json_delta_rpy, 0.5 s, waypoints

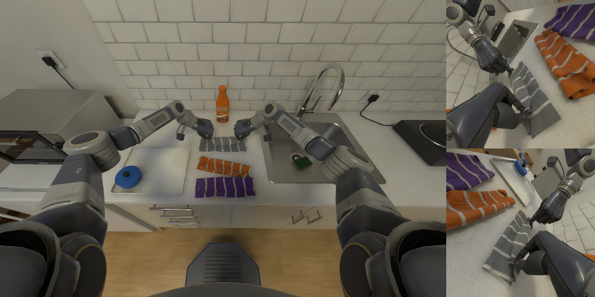R 636 -92 959, 25 0 -97, 1 100 0, 0, tips 15 41 125, 16 56 127, 7 45 63, -10 43 56, -22 42 51. L 641 84 958, 25 0 -97, 0 100 0, 0, tips 14 -39 125, 16 -53 126, 6 -45 62, -10 -43 56, -22 -42 51. Base. Head 0 52. Camera 111 0 1540, 62 0 -79, 0 -100 0

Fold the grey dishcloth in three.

{"right": {"position": {"x": -24.0, "y": 0.0, "z": -13.4}, "rotation": {"roll": 0.0, "pitch": 1.1, "yaw": 0.0}, "thumb": {"thumb_x": 0.5, "thumb_y": 13.5, "thumb_z": -3.9}, "index": {"index_x": 2.8, "index_y": -16.4, "index_z": -5.9}, "middle": {"middle_x": 0.0, "middle_y": -0.3, "middle_z": 0.5}, "ring": {"ring_x": 0.2, "ring_y": 0.3, "ring_z": -0.4}, "little": {"little_x": 0.5, "little_y": -0.3, "little_z": 0.3}}, "left": {"position": {"x": -21.0, "y": -0.3, "z": -13.6}, "rotation": {"roll": 0.0, "pitch": 0.9, "yaw": 0.0}, "thumb": {"thumb_x": 1.7, "thumb_y": -12.8, "thumb_z": -4.0}, "index": {"index_x": 2.2, "index_y": 13.6, "index_z": -5.0}, "middle": {"middle_x": 0.0, "middle_y": 0.0, "middle_z": -0.1}, "ring": {"ring_x": -0.1, "ring_y": -0.2, "ring_z": -0.1}, "little": {"little_x": 0.4, "little_y": 0.2, "little_z": 0.1}}, "base": {"forward": 0.0, "left": 0.2, "turn_left": 0.0}}
